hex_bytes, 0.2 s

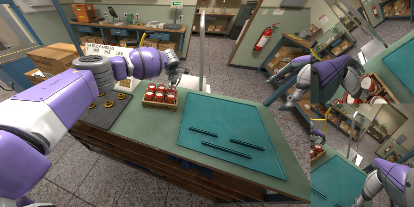R 380 202 248, 0 100 0, 33 0 94, 96, tips 15 -12 123, 21 106 124, 4 106 125, -13 107 122. L 108 387 534, 0 100 -1, -32 -1 -95, 50, tips 15 -14 124, 24 -79 126, 6 -78 125, -11 -41 59. Base. Camera 508, 0 72 70, 100 0 0

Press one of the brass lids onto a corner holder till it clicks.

80080080080080080000080080080080080080080080080080080080080080080080080080076D8008008008008008008008008008007F9822800800800
